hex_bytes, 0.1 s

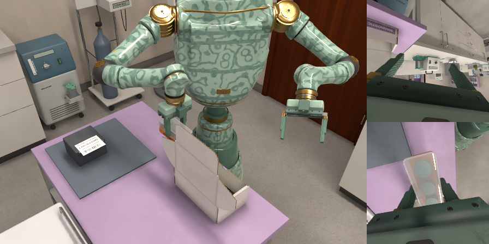R -34 754 910, -1 100 0, 78 1 63, 55. L 374 707 805, -18 62 -76, 90 -21 -39, 110. Base. Camera 911, 0 62 78, 100 1 0

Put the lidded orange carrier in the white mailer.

6A281580180A8037FE9A1800800800800800800000800800800
